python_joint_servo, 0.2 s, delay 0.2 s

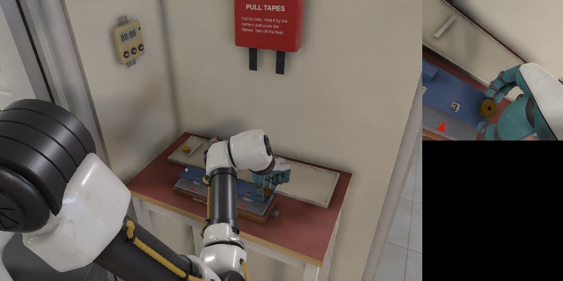R joints 4 27 104 9 -74 31, 458 -407 933, -1 -1 -100, 91 -42 0, 37, tips 15 20 125, 24 72 125, 6 72 125, -10 40 63, -22 40 57. Torso joints 452. Base. Camera -214 -405 1525, 82 16 -54, 15 -99 -6
arm.servo_j([0.065, 0.476, 1.810, 0.157, -1.297, 0.536])
arm.gripper.move(0.037)
arm.move_thumb(0.015, 0.020, 0.125)
arm.move_index(0.024, 0.072, 0.125)
arm.move_middle(0.006, 0.072, 0.125)
arm.move_ring(-0.010, 0.040, 0.063)
arm.move_little(-0.022, 0.040, 0.057)
torso.move(0.452)
base.move(0.000, 0.000, 0.000)

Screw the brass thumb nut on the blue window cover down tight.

arm.servo_j([0.066, 0.753, 1.738, 0.932, -1.136, -0.278])
arm.gripper.move(0.036)
arm.move_thumb(0.015, 0.021, 0.125)
arm.move_index(0.024, 0.072, 0.126)
arm.move_ring(-0.010, 0.041, 0.065)
arm.move_little(-0.021, 0.039, 0.059)
